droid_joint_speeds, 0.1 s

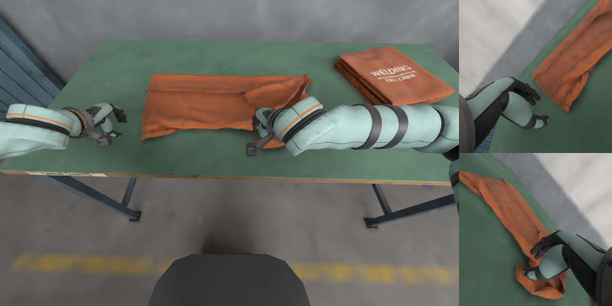R joints 80 55 -64 133 73 -106 116, 478 -78 101, 13 3 -99, 97 18 13, 28, tips 13 19 104, 18 60 105, 3 59 105. L joints 58 95 -56 131 54 -61 93, 513 311 88, 22 0 -98, -98 0 -22, 33, tips 12 -17 104, 18 -62 105, 3 -62 105. Torso joints 169. Base. Head 0 45. Camera 187 1 469, 53 0 -85, 0 -100 0

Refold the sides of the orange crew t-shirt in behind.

[-0.33, 0.09, -0.01, 0.00, -0.54, 0.36, -0.25, 0.62, 0.000, 0.000, 0.000, 0.000, 0.000, 0.000, 0.000, 0.000, 0.000, -0.08, -0.23, -0.03, 0.07, -0.20, -0.26, 0.26, 0.60, 0.000, 0.000, 0.000, 0.000, 0.000, 0.000, 0.000, 0.000, 0.000, 0.000, 0.000, 0.000, 0.00, 0.00, 0.00]
